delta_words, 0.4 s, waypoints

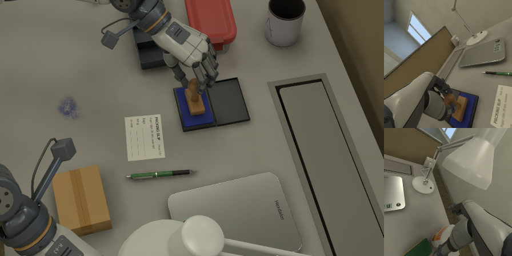R -132 867 300, 0 100 0, 84 0 -55, 96, tips 15 -12 123, 21 106 124, 4 106 125, -13 107 122, -28 104 102. L 13 1018 762, 22 96 -14, -83 26 50, 23, tips 16 -26 124, 21 -64 125, 3 -65 126, -12 -58 122, -28 -60 109. Camera 1103, 1 84 54, 100 -1 0

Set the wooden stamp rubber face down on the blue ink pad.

L down 7 tipaway 0 close 15t500484495i499508498m501507497r500499500l500500500
